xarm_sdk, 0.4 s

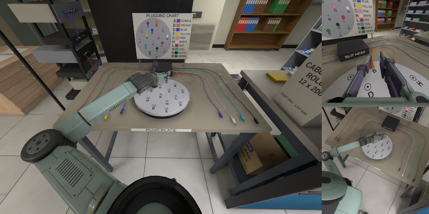R 863 -113 936, 75 -59 -30, -61 -79 3, 24. Base. Camera 237 -10 1302, 70 -9 -71, -12 -99 0
arm.set_servo_cartesian([862.6, -113.1, 935.8, 175.0, -72.3, -32.8])
arm.set_gripper_position(169)
base.move(0.0, 0.0, 0.0)

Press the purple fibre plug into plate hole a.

arm.set_servo_cartesian([813.6, -162.4, 945.6, 177.8, -55.9, -29.2])
base.move(0.0, -0.1, 0.0)
